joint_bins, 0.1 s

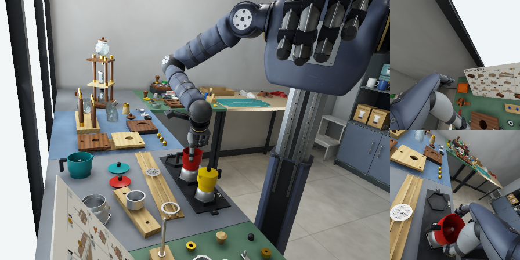R joints -1 58 -49 122 53 -107 -149, 172 -317 121, 0 0 -100, -91 -42 0, 70, tips 15 4 125, 24 89 126, 7 90 126, -10 41 66, -21 39 60. L joints 88 16 -63 84 51 -97 55, 630 39 536, 0 0 -100, -100 0 0, 96, tips 15 12 123, 21 -106 124, 4 -106 125, -13 -107 122, -28 -104 102. Torso joints 900. Base. Camera 949 86 538, -83 -43 -35, -50 86 11

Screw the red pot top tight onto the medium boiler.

122 131 141 123 145 138 146 145 128 125 128 127 133 128 128 133 127 128 128 128 128 128 128 128 128 128 128 128 128 128 255 128 128 128 128 128 128 128 128 128 128 128 128 128 128 128 128 128 128 128
